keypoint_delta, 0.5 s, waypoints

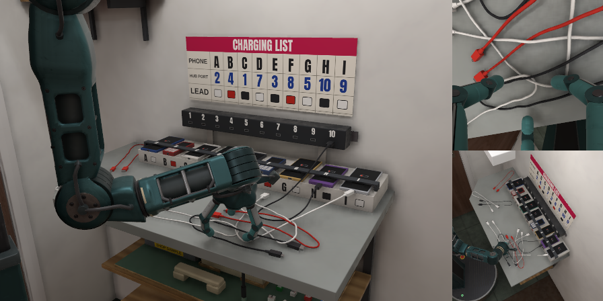R -7 462 824, -13 94 33, -11 31 -94, 74, tips 0 -45 152, 39 22 152, -40 23 153. Base. Camera 491, -1 33 95, 100 3 0

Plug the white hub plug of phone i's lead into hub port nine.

R501499503498499503495500494i503502501m500500499 B500500500
